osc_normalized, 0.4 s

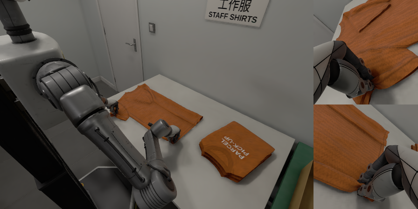R 483 -294 18, 2 0 -100, 100 0 2, 0, tips 17 40 136, 26 55 136, 9 57 136, -12 51 132. L 365 167 20, 1 1 -100, -94 -34 -1, 0, tips 17 -41 135, 25 -54 135, 9 -54 137, -11 -51 132. Base. Camera 3 -677 792, 53 57 -63, 72 -70 -2

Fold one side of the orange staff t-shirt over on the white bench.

[0.013, -0.003, 0.052, 0.000, 0.057, -0.002, 1.00, 0.000, 0.000, 0.000, 0.000, 0.000, 0.000, 0.000, 0.000, 0.000, 0.000, 0.000, 0.000, 0.054, 0.005, 0.149, -0.020, 0.029, -0.058, 1.00, 0.000, 0.000, 0.000, 0.000, 0.000, 0.000, 0.000, 0.000, 0.000, 0.000, 0.000, 0.000, 0.000, 0.000, 0.000]
